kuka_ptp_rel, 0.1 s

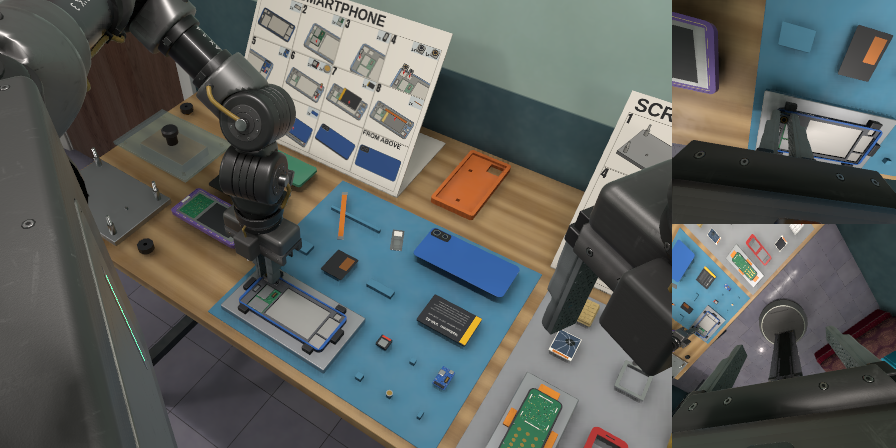R joints 129 17 -85 120 -84 41 -163, 374 -95 482, 0 0 -100, 0 -100 0, 110. L joints 77 67 -122 119 -52 -24 -16, 319 428 35, 0 0 -100, 49 -87 0, 13. Torso joints 830. Base. Camera 162 -170 787, 29 62 -73, 90 -43 -1

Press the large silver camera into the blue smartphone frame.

R: PTP_REL {A1 0.01, A2 -0.02, A3 0.02, A4 0.02, A5 0.01, A6 0.01, A7 0.05}
L: GRIP(11.0)
